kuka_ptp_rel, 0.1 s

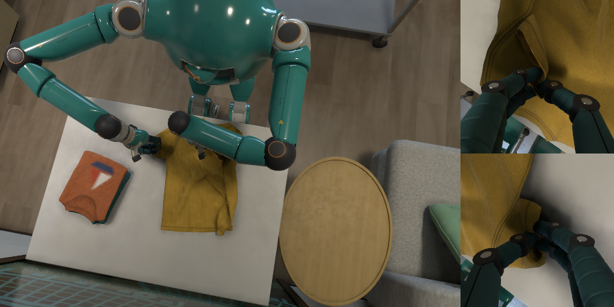R joints 84 83 -73 129 -88 54 -53, 389 -163 28, 0 39 -92, 43 -83 -36, 0, tips 0 -8 146, 12 3 147, -12 5 147. L joints 112 31 -87 113 -89 98 37, 351 41 45, 1 36 -93, 35 -88 -33, 0, tips 0 6 145, 12 -2 147, -12 -4 147. Torso joints 405. Base. Camera 605 156 1179, -20 -4 -98, -17 99 -1

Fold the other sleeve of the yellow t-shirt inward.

R: PTP_REL {A1 -0.10, A2 0.08, A3 0.05, A4 -0.09, A5 0.34, A6 -0.14, A7 -0.34}
R: GRIP(0.1)
L: PTP_REL {A1 -0.16, A2 -0.91, A3 -0.41, A4 -0.94, A5 -0.15, A6 0.19, A7 0.38}
L: GRIP(0.2)
